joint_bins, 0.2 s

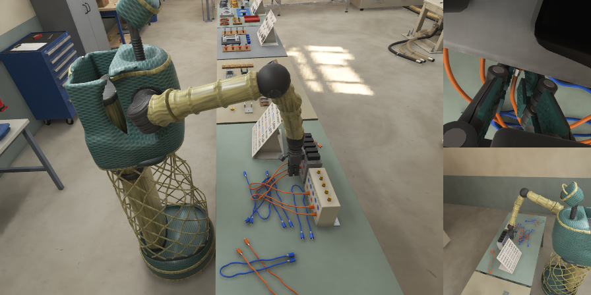R joints 114 17 21 100 -68 -28 62, 741 -184 62, 7 -1 -100, -9 -100 0, 15. Torso joints 831. Base. Camera 307 -1196 1141, 4 76 -65, 99 -10 -5

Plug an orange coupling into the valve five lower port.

127 128 129 126 130 126 126 0 128 128 128 128
